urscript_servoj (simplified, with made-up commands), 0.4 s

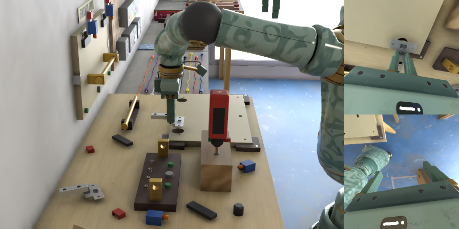R joints 124 65 -86 105 -130 145 -48, 439 -344 280, -1 1 -100, 57 -82 -1, 110. L joints 119 32 -124 93 -96 78 -125, 534 192 63, -1 0 -100, -41 91 0, 15. Torso joints 271. Base. Camera -78 1306 593, 44 -81 -38, -88 -48 0
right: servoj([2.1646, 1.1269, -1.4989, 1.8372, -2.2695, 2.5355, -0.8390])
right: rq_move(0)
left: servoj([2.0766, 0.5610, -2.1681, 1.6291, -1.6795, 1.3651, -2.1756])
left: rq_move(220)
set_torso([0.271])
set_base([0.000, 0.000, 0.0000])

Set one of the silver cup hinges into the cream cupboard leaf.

left: servoj([2.0653, 0.5554, -2.1677, 1.6241, -1.6833, 1.3575, -2.1598])
left: rq_move(255)
set_base([0.000, 0.000, 0.0003])
